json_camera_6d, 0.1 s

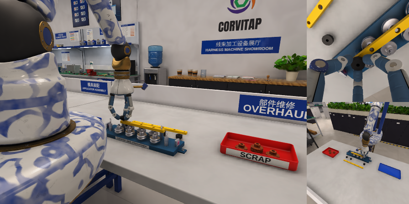R -121 55 727, -1 97 23, -22 22 -95, 21, tips 0 -19 146, 16 9 146, -16 9 147. Base. Camera 1111, 0 -98 -22
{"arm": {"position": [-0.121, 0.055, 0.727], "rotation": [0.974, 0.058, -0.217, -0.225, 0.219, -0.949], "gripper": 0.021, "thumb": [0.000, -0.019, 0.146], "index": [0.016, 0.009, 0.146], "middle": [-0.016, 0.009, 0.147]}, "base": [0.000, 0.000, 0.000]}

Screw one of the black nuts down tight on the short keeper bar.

{"arm": {"position": [-0.121, 0.054, 0.726], "rotation": [0.998, 0.022, -0.061, -0.065, 0.225, -0.972], "gripper": 0.023, "thumb": [0.000, -0.021, 0.146], "index": [0.017, 0.009, 0.146], "middle": [-0.017, 0.010, 0.146]}, "base": [0.000, 0.000, 0.000]}
